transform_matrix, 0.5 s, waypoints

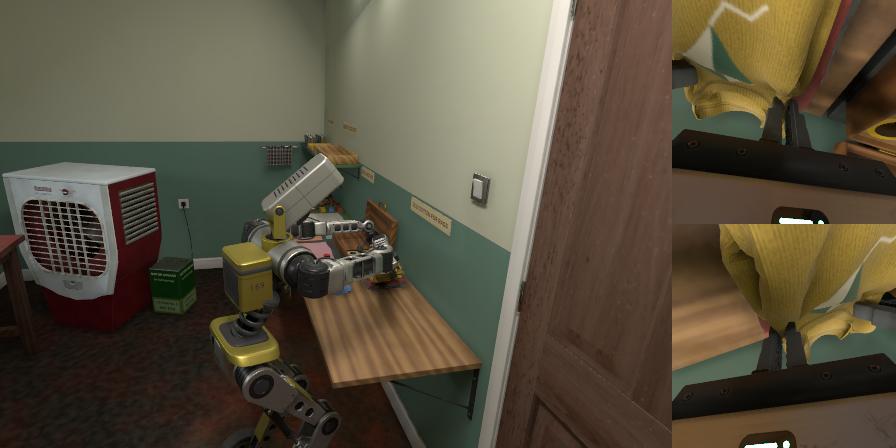R 630 83 815, 51 13 -85, 19 95 25, 7. L 680 192 814, 38 -31 -87, 40 91 -15, 6. Base. Camera -486 -1148 1570, 52 80 -31, 84 -54 3
right matrix: -0.837 0.185 0.515 0.630 0.288 0.949 0.127 0.083 -0.465 0.254 -0.848 0.815; gripper: 0.007
left matrix: -0.836 0.396 0.379 0.680 0.287 0.905 -0.313 0.192 -0.468 -0.153 -0.871 0.814; gripper: 0.006
base: 0.000 0.000 0.000

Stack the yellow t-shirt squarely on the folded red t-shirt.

right matrix: -0.843 0.184 0.506 0.630 0.288 0.948 0.134 0.084 -0.455 0.258 -0.852 0.814; gripper: 0.006
left matrix: -0.838 0.394 0.377 0.682 0.286 0.907 -0.310 0.193 -0.464 -0.152 -0.873 0.814
